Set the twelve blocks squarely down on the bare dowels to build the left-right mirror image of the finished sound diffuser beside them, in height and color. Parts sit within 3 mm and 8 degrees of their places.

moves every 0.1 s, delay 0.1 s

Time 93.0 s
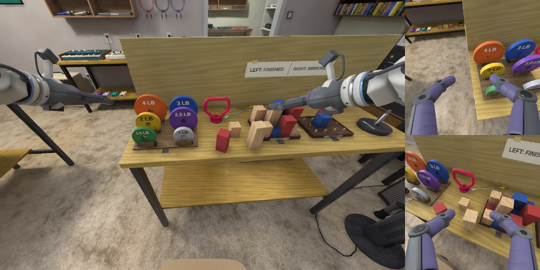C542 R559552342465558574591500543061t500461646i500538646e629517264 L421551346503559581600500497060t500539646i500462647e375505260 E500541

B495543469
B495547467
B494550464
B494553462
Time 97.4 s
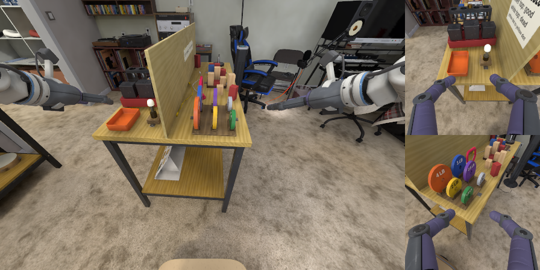C542 R559552342465558574591500543061t500461646i500538646e630517264 L421552346503559581600500496060t500539646i500462647e375505260 E500541

B498514490
B499510493
B499506496
hold
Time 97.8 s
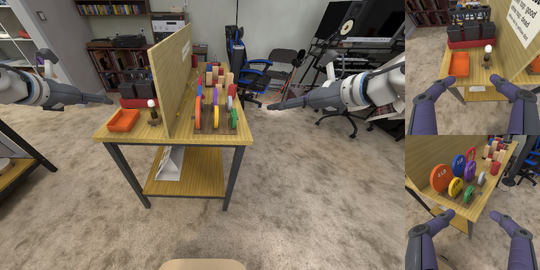C542 R559552342465558574591500542061t500461646i500538646e630517264 L421551346503559581600500496060t500539646i500462647e375505260 E500541

B500502498
B500506495
B499510493
B498514490
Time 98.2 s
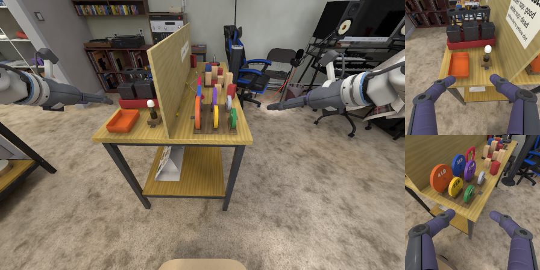C542 R559552342465558574591500543061t500461646i500538646e629517264 L421551346503559581600500496060t500539646i500462647e375505260 E500541

B497518487
B497521484
B497525481
B497529479
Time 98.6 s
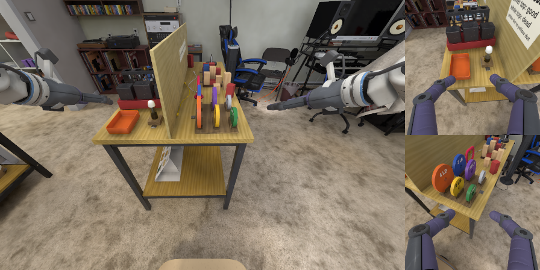C542 R559552342465558574591500543061t500461646i500538646e630517264 L421551346503559581600500497060t500539646i500462647e375505260 E500541

B496533476
B496536473
B495539471
B495544467
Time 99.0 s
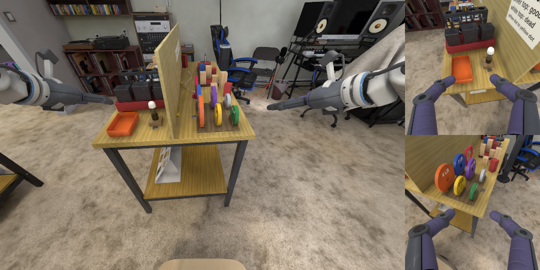C542 R559552342465558574590500543061t500461646i500538646e630517264 L421551346503559581600500497060t500539646i500462647e375505260 E500541

B495546466
B495550463
B494551462
B494554460
